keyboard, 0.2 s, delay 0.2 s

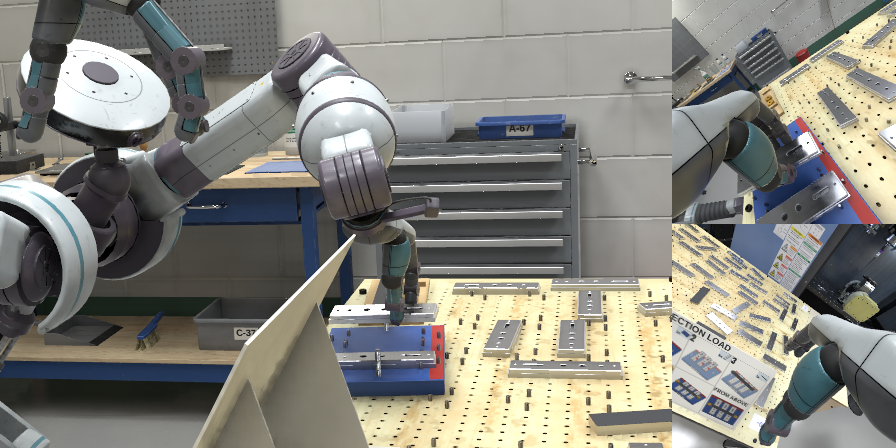R -192 78 903, 0 100 0, 98 0 -22, 119, tips 21 -14 152, 30 130 154, 6 130 155. L 68 424 1537, 5 99 13, -21 14 -97, 32, tips 21 -32 153, 33 -85 154, 9 -85 154. Camera 521, -1 19 98, 100 6 0

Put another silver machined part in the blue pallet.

R> a1 L> a1 f10 x15
